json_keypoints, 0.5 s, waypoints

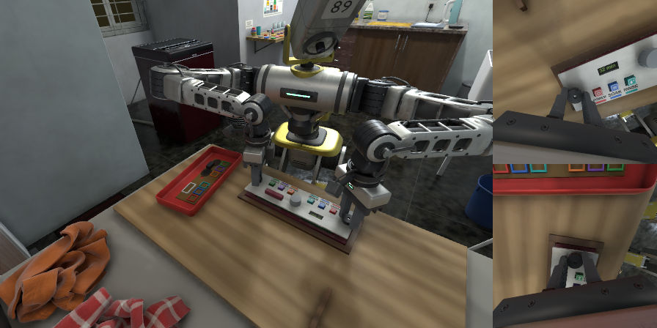R 347 -34 66, 0 0 -100, -98 -21 0, 27. L 393 221 67, 0 0 -100, -72 -69 0, 27. Base. Camera 828 184 508, -71 -37 -60, -44 90 -3
{"right": {"points": [346.8, -33.7, 186.3, 370.0, -29.3, 66.3, 323.8, -39.1, 66.3]}, "left": {"points": [393.2, 220.7, 187.4, 376.1, 204.7, 67.4, 410.0, 237.3, 67.4]}, "base": [0.0, 0.0, 0.000]}

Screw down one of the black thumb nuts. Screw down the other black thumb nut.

{"right": {"points": [347.0, -32.9, 185.3, 361.6, -7.6, 65.3, 333.2, -58.5, 65.3]}, "left": {"points": [393.8, 220.8, 185.2, 394.6, 191.8, 65.2, 392.4, 249.8, 65.2]}}
